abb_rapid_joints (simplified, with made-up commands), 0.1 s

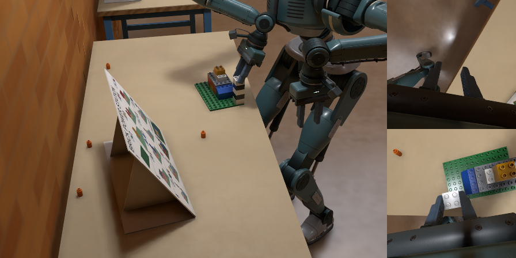R joints 96 4 -110 129 -113 92 146, 297 -17 105, 41 -14 -90, -32 -95 0, 30. L joints 122 80 -123 116 -86 86 -74, 371 379 168, 0 0 -100, 95 -31 0, 39. Torso joints 332. Base. Camera 1271 1176 977, -45 -69 -58, -82 57 -4
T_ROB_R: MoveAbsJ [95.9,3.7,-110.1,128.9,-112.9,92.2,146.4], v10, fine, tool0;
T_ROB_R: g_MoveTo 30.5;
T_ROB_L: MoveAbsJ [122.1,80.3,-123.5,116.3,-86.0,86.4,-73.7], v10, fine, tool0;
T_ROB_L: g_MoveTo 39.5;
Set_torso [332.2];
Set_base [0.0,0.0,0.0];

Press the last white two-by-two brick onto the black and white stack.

T_ROB_R: MoveAbsJ [94.7,4.1,-111.9,127.9,-114.7,90.8,145.9], v80, fine, tool0;
T_ROB_R: g_MoveTo 22.5;
T_ROB_L: MoveAbsJ [122.0,80.0,-123.5,116.0,-85.9,86.3,-73.8], v20, fine, tool0;
Set_base [-0.2,0.0,0.0];
